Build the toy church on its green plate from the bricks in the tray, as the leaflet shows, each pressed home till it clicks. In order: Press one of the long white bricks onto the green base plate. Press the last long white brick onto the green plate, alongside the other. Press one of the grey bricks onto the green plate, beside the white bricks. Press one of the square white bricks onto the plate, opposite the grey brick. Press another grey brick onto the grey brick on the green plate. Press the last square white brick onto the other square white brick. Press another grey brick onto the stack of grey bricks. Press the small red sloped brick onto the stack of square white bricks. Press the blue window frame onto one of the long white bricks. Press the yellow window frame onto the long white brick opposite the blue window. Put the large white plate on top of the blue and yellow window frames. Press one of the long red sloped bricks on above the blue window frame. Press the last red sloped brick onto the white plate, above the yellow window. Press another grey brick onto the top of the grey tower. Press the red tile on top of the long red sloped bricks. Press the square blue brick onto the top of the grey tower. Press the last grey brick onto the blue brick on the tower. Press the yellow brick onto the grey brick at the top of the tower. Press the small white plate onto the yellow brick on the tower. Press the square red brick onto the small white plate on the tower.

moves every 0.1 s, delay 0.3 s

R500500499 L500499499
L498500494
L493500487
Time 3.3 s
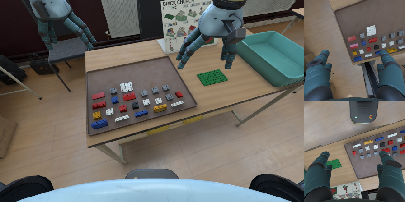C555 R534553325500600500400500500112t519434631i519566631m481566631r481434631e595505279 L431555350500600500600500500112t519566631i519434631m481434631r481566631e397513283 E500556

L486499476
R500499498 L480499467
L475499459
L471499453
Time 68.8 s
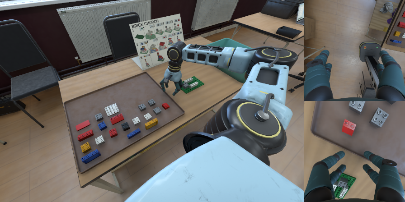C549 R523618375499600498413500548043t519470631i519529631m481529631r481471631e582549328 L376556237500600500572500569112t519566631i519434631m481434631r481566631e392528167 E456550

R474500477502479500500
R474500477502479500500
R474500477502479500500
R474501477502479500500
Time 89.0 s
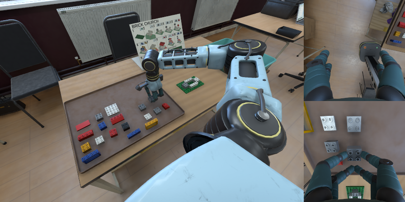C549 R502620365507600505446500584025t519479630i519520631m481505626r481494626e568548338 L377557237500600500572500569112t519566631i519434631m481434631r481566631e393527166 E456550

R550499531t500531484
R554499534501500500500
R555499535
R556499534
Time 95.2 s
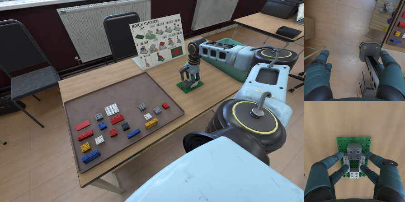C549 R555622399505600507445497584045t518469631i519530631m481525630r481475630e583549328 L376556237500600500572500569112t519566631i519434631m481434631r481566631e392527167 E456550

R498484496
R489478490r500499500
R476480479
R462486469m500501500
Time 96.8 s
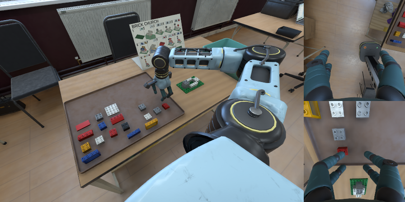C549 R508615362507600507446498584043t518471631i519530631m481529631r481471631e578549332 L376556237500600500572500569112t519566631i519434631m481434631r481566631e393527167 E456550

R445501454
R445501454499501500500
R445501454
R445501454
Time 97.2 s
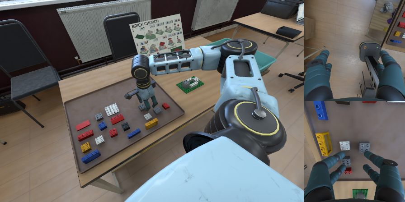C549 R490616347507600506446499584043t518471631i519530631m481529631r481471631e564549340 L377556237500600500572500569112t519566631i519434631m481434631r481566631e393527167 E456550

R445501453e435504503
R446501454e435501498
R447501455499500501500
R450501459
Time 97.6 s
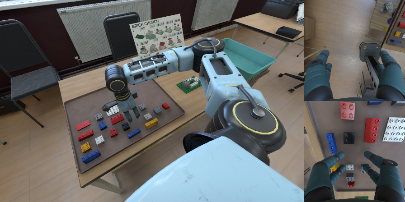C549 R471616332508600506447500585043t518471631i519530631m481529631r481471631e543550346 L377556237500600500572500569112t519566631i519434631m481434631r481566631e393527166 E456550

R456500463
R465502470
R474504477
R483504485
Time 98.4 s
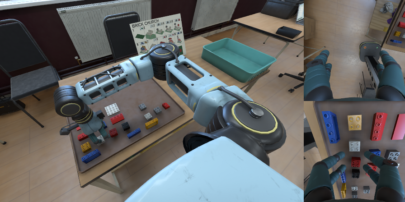C549 R444617310508600505447500585043t518471631i519530631m481529631r481471631e509552340 L377556237500600500572500569112t519566631i519434631m481434631r481566631e393527167 E456550

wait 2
R501508501t501503500i500496500m500496500r500504500
R502516501t501511497i500484496m500484496r500516496
R502522501t500505499i500493499m500493499r500507499
R502522500t500499501i500501501m500502501r500498501
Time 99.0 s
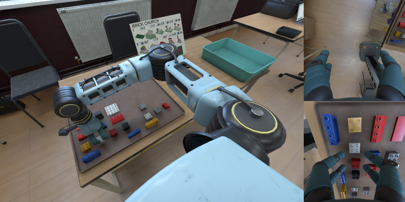C549 R443617310507600505447500585043t518471631i519530631m481529631r481471631e508552340 L377556237500600500572500569112t519566631i519434631m481434631r481566631e393527167 E456550

R501519500i500506502
R501515500
R501509500
Rm500501500
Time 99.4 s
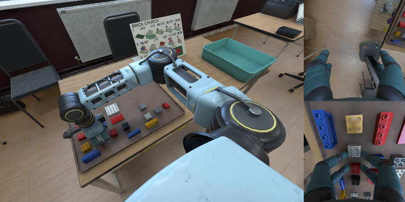C549 R444625310508600505447500585031t519476631i519523630m481523630r481477630e508555339 L377556237500600500572500569112t519566631i519434631m481434631r481566631e393527167 E456550

hold
hold
hold
hold
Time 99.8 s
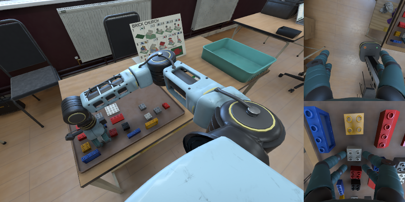C549 R443628310507600505447500585036t519474631i519526631m481527631r481474631e508557339 L377556237500600500572500569112t519566631i519434631m481434631r481566631e393527167 E456550

Rt500506500i500495500m500495500r500505500
hold
Rt500506500i500495500m500495500r500505500
Rt500502500i500499500m500498500r500502500
Rt500511496i500484494m500486495r500515495
Rt500519491i500470487m500473488r500527488
R501499500t500520491i500469486m500474488r500526487
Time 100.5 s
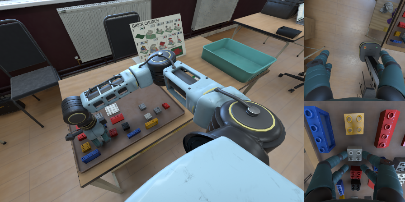C549 R443628310507600505447500585029t519478632i519524631m481522631r481478631e508557339 L377556237500600500572500569112t519566631i519434631m481434631r481566631e393527167 E456550

R501493500t500516494i500474489m500487494r500512494e499494500
R501486500t500513496i500478492m500497499r500503499e500490501
R502478500t500511497i500480493m500499500r500501500
R502476500t500509497i500482494m500501501r500499501
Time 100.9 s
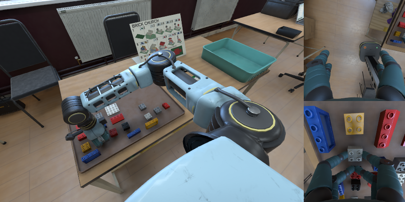C549 R443628310507600505447500585025t519481630i519522631m481506625r481495625e508557339 L377556237500600500572500569112t519566631i519434631m481434631r481566631e393527167 E456550

R501481500t500508497i500485495m500503501r500497501
Rt500507498i500487496m500504502r500496502
R501496500t500507498i500488496m500504501r500496501
Rt500508498i500486496m500502501r500499501
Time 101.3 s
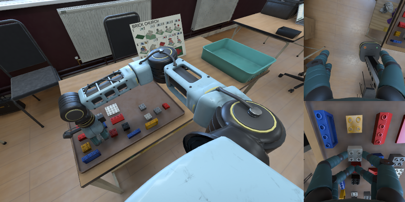C549 R444622310507600505447500585026t519480631i519522631m481507626r481493626e508554339 L377557237500600500572500569112t519566631i519434631m481434631r481566631e393527167 E456550

Rt500509497i500485495m500499499r500501499
Rt500510497i500483494m500497498r500503498
Rm500497499
R502499500t500513495i500478491m500493497r500507497
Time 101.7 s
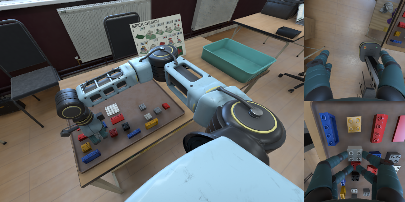C549 R444620310507600505447500585026t519480631i519522631m481510627r481491627e508553339 L377557237500600500572500569112t519566631i519434631m481434631r481566631e393527167 E456550

R507496504t500523489i500464481m500481489r500519489
R515493510t500531483i500455470m500472480r500527480
R526493520r500526481
R537495528t500531484i500453468m500473480r500527480
R545497535
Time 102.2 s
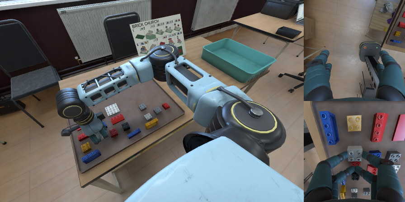C549 R445619311507600505447500585025t519481630i519522631m481506625r481495625e509553340 L377557237500600500572500569112t519566631i519434631m481434631r481566631e393527167 E456550

R551497538e558494512
R553497540e561494508
R554497541e561494503
R555497542e560496498
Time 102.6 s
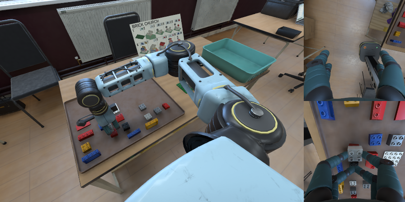C549 R457618320507600505447500585024t519481630i519522631m481505625r481496625e522552344 L377557237500600500572500569112t519566631i519434631m481434631r481566631e393527166 E456550

R555497542e560495494
R555497541501499499500
R555497541
R555497541
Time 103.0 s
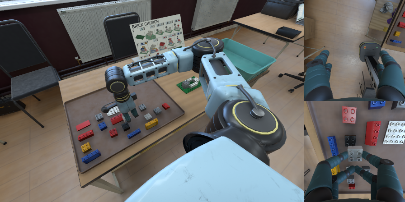C549 R474617334506600504447500585024t519481630i519522631m481505625r481496625e543550346 L377557237500600500572500569112t519566631i519434631m481434631r481566631e393527166 E456550

R555497542
R555496542
R554496542
R554497541
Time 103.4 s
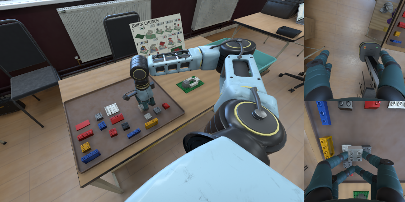C549 R493615348506600505446499584024t519481630i519522631m481505625r481496625e563549341 L377556237500600500572500569112t519566631i519434631m481434631r481566631e393527167 E456550

R555497541
R555497541501500500500
R555497541
R554497541
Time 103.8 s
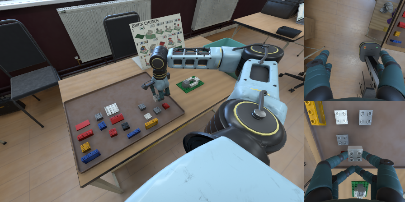C549 R511614363506600505446499584024t519481630i519522631m481505625r481496625e577549333 L376556237500600500572500569112t519566631i519434631m481434631r481566631e393527167 E456550

R554496541
R554496541
R555497541
R554497541501499499500
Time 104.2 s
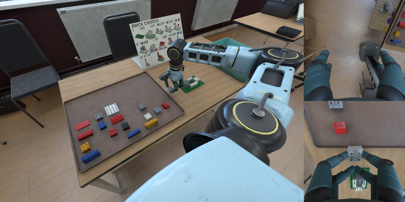C549 R529613377506600505446499584024t519481630i519522631m481505625r481496625e584549327 L376556237500600500572500569112t519566631i519434631m481434631r481566631e392527167 E456550

R554496541
R554496541
R553497541501500500500
R551500539
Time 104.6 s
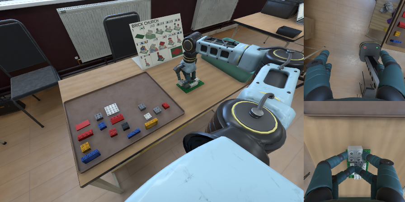C549 R547612391506600505445499584024t519481630i519522631m481505625r481496625e586548324 L376556237500600500572500569112t519566631i519434631m481434631r481566631e392527167 E456550

R548504537
R539512529e480501517
R529519521e480502516
R517521513e484502512
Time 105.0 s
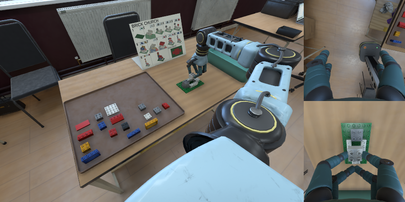C549 R565612405505600505445499584024t519481630i519522631m481505625r481496625e583548328 L376556237500600500572500569112t519566631i519434631m481434631r481566631e392527167 E456550

R509519507
R503511502
R501505500t500530485i500453467
hold
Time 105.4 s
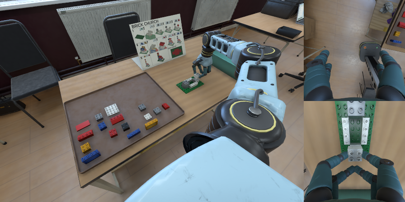C549 R575619412505600505445499584024t519482630i519522631m481505625r481496625e576550333 L376557237500600500572500569112t519566631i519434631m481434631r481566631e392527166 E456550

hold
hold
hold
hold
R499499498
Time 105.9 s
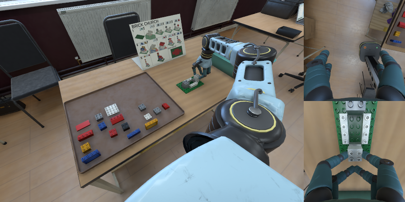C549 R575622412506600506445498584024t519481630i519522631m481505625r481496625e575551334 L376557237500600500572500569112t519566631i519434631m481434631r481566631e392527166 E456550

hold
R499498499
hold
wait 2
R500500498502500500500
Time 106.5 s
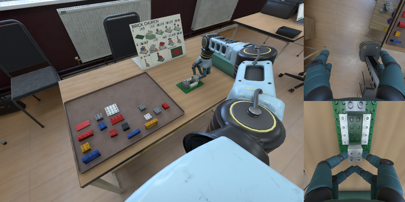C549 R575621412506600506445498584024t519481630i519522631m481505625r481496625e575551334 L376557237500600500572500569112t519566631i519434631m481434631r481566631e392527166 E456550

R500501498503500501500
R501502498
R501502499
R500503499
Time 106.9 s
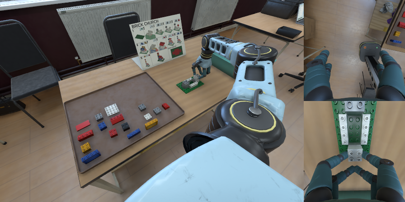C549 R575622412506600507445498584024t519481630i519522631m481505625r481496625e575551334 L376557237500600500572500569112t519566631i519434631m481434631r481566631e392527166 E456550

hold
hold
R500500499
hold
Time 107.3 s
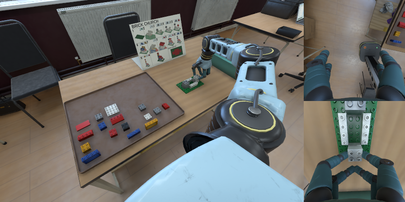C549 R575623412505600508445496584024t519481630i519522631m481505625r481496625e576551333 L376557237500600500572500569112t519566631i519434631m481434631r481566631e392527166 E456550

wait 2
R500502499t500530486i500453466
R500504499
R500506499
R501507499
R501509499
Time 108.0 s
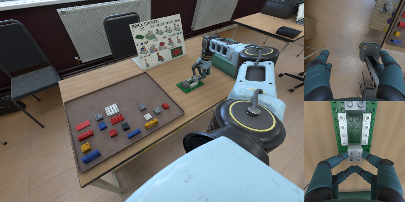C549 R575623412505600508445496584024t519481630i519522630m481505625r481496625e576551333 L376557237500600500572500569112t519566631i519434631m481434631r481566631e392527167 E456550

R501509499
hold
Rt500532482i500454469
R501505499500499499500
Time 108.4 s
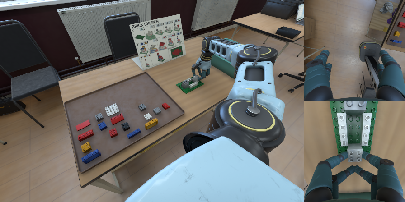C549 R575624413504600508445495584024t518481630i519522630m481505625r481496625e576551334 L376557237500600500572500569112t519566631i519434631m481434631r481566631e393528167 E456550

R501501499
hold
R501501500
hold
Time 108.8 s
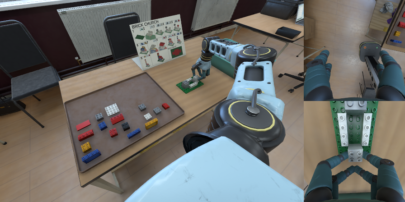C549 R575624413504600508445496584024t518482629i519522630m481505625r481496625e576551334 L376557237500600500572500569112t519566631i519434631m481434631r481566631e392527167 E456550

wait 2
R500500499t500517494i500473489m500485492r500514492
R500499499t499500500i500501500m500499500r500499500
R500497500t500498500i500502500m500502500r500498500
R500495500t500496500i500504500m500504500r500496500
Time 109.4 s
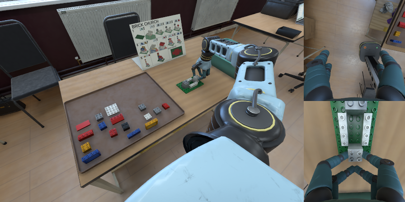C549 R575624412505600508445496583024t518482629i519523631m481505625r481495625e576551333 L376557237500600500572500569112t519566631i519434631m481434631r481566631e392527167 E456550

R500495499t501491500i500507500m500514502r500486502
Rt500489501i500508500m500517504r500483504
Rt500494501i500503500m500516504r500483504
Ri500499500m500511503r500488503
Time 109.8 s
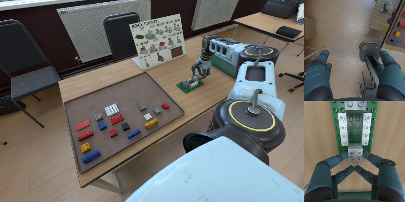C549 R575623412505600508445496583032t518478630i519526631m481509626r481492626e576551333 L376557237500600500572500569112t519566631i519434631m481434631r481566631e392527166 E456550

Ri500498500m500507501r500493502
Rm500504501r500496501
R500494499
R498484497
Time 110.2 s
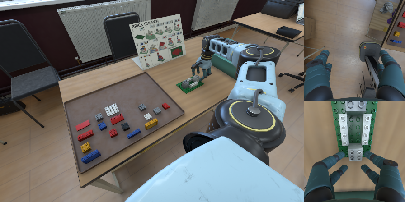C549 R575622412505600508445496583044t518470631i519530631m481526630r481474630e577551333 L376557237500600500572500569112t519566631i519434631m481434631r481566631e392527166 E456550

R489479492m500501500
R475480482
R461487473r500499500
R450493467
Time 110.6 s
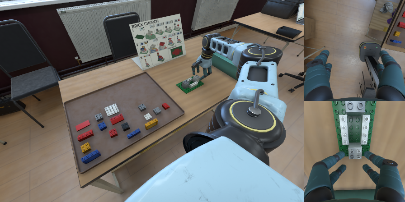C549 R575620412505600508445496583043t518471631i519530631m481529631r481471631e577550332 L376557237500600500572500569112t519566631i519434631m481434631r481566631e392527166 E456550

R444499463499501500500
R442502461
R442503460498500500500
R441503460498500500500
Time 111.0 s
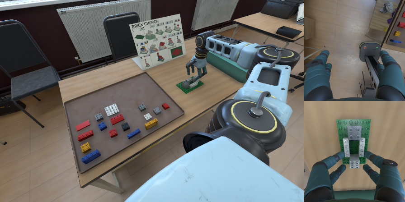C549 R561616404506599509445496583043t518471631i519530631m481529631r481471631e583549328 L376557237500600500572500569112t519566631i519434631m481434631r481566631e392527167 E456550

R442503460
R441503460498500500500
R441503461
R441503460498500500500
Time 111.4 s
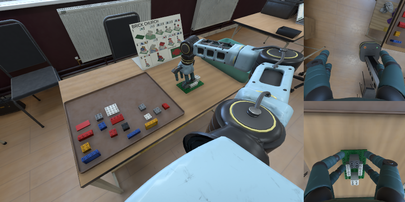C549 R542617391507599508445497584043t518471631i519530631m481529631r481471631e584549326 L376557237500600500572500569112t519566631i519434631m481434631r481566631e392527167 E456550

R442504461
R442504460498500500500e473500520 Le500501500
R443504461
R444502463
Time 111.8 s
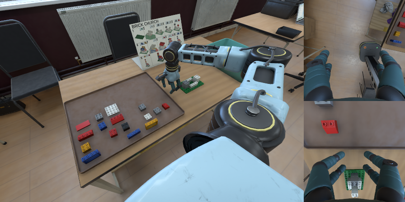C549 R519618376507599507445498584043t518471631i519530631m481529631r481471631e578550332 L376557237500600500572500569112t519566631i519434631m481434631r481566631e393527166 E456550

R449502465
R455502469
R463503474499500501500
R473504481
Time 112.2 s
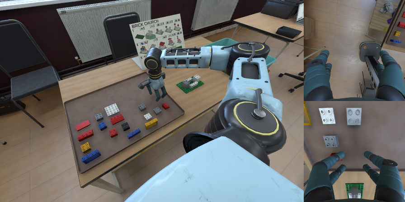C549 R502619365508600506446500584043t518471631i519530631m481529631r481471631e570549337 L377556237500600500572500569112t519566631i519434631m481434631r481566631e393527167 E456550

R483504487
hold
R497501497
hold
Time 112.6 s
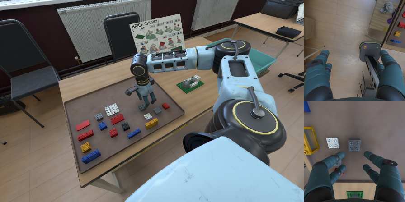C549 R490620357508600505446500584043t518471631i519530631m481529631r481471631e560550342 L377556237500600500572500569112t519566631i519434631m481434631r481566631e393527167 E456550

hold
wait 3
R502500500
hold
hold
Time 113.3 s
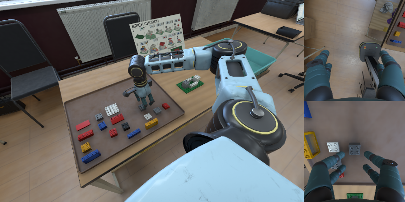C549 R488621356507600505446500584043t518471631i519530631m481529631r481471631e559550342 L377556237500600500572500569112t519566631i519434631m481434631r481566631e393527166 E456550

hold
R501506500
R501512500
R501516500
R501516499
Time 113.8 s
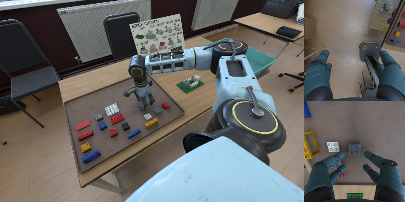C549 R489621356507600505446500584043t518471631i519530631m481529631r481471631e559550342 L377556237500600500572500569112t519566631i519434631m481434631r481566631e393527166 E456550

R501513499
R501510500
R501506500
hold
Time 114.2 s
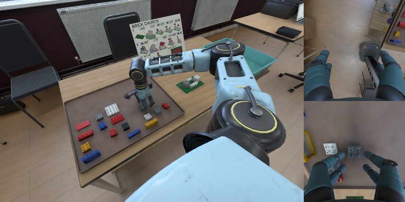C549 R489625357507600504446500584043t518471631i519530631m481529631r481471631e558552342 L377556237500600500572500569112t519566631i519434631m481434631r481566631e393527166 E456550

hold
hold
Rt500506500i500494500m500494500r500505500
Rt500503500i500496500m500496500r500504500
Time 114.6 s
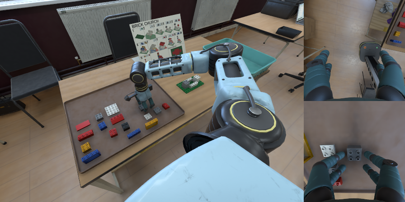C549 R489628357507600505446500584043t518471631i519530631m481529631r481471631e558552343 L377556237500600500572500569112t519566631i519434631m481434631r481566631e393527166 E456550

Rt500513496i500479494m500479494r500520494
Rt500505500i500495500m500495500r500504500
Rt500500501i500500501m500497501r500502501
Rt500505499i500491498m500495499r500505500
Rt500518493i500471487m500475488r500525489
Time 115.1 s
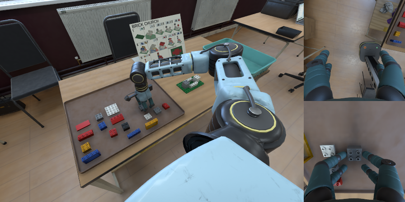C549 R489628357507600505446500584027t518478630i519521630m481518629r481481629e558553342 L377556237500600500572500569112t519566631i519434631m481434631r481566631e393527166 E456550

Rt500529486i500457474m500461475r500539476
R500498499m500470479r500531479
R500493499t500526488i500461477m500478486r500523485
R500486499t500523491i500464481m500482490r500519489
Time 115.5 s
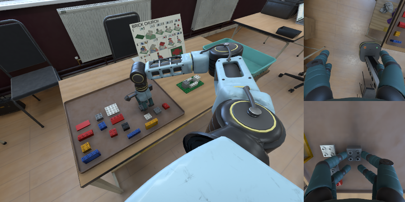C549 R489628357507600505446500584026t518478630i519521630m481511628r481488628e558552343 L377556237500600500572500569112t519566631i519434631m481434631r481566631e393527166 E456550

R501479499t500521492i500466483m500484492r500517491
R501475500t500520493i500468485m500486492r500515492
R501481500t500519493i500470486m500487493r500514493
Rt500517494i500472488m500489494r500512494
